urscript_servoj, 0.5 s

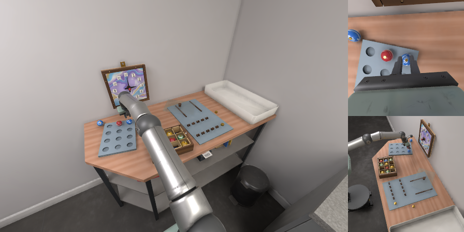R joints -1 69 7 35 -8 52 2, 859 40 86, 42 2 -91, 5 -100 0, 19. Torso joints 530. Camera 8 109 704, 69 -37 -62, -47 -88 0
servoj([-0.0142, 1.1980, 0.1198, 0.6065, -0.1322, 0.9067, 0.0427])
rq_move(210)
set_torso([0.530])

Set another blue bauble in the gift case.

servoj([-0.0134, 1.2090, 0.1189, 0.6071, -0.1322, 0.8932, 0.0427])
